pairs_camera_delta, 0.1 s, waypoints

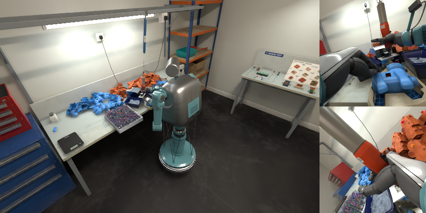R -243 -190 1862, -69 43 -58, -72 -41 56, 13, tips 25 4 123, 20 34 105, 6 31 74. L -142 -60 1828, -20 17 97, 82 57 7, 0, tips 14 -44 123, 22 -50 126, 4 -49 125. Base. Camera 1110, -1 -81 -59

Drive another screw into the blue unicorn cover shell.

R: position x=+0 y=+3 z=+2 rotation rx=+0.0 ry=+0.7 rz=-0.3 grip=+2 thumb thumb_x=+0 thumb_y=+0 thumb_z=+0 index index_x=+0 index_y=+0 index_z=+0 middle middle_x=+0 middle_y=+3 middle_z=-9 | L: position x=+0 y=+3 z=+3 rotation rx=-0.3 ry=+0.3 rz=-0.2 grip=+1 thumb thumb_x=+2 thumb_y=-3 thumb_z=-1 index index_x=-1 index_y=+5 index_z=-2 middle middle_x=+0 middle_y=+3 middle_z=-1 | base forward=+0 left=+0 turn_left=+0.0
